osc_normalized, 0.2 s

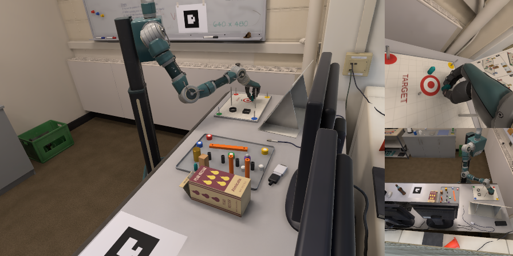R 602 -63 784, 6 4 -100, 92 38 7, 7, tips 16 36 124, 24 58 125, 6 57 124, -10 43 56, -22 42 51. Base. Camera 174 -1490 1420, 2 87 -49, 99 -8 -10

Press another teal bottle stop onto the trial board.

[0.000, 0.000, 0.000, 0.000, 0.000, 0.000, 1.00, -0.008, -0.002, -0.004, 0.000, -0.006, -0.005, 0.000, 0.000, 0.000, 0.000, 0.000, 0.000, 0.000, 0.000, 0.000, 0.000, 0.000, 0.000]
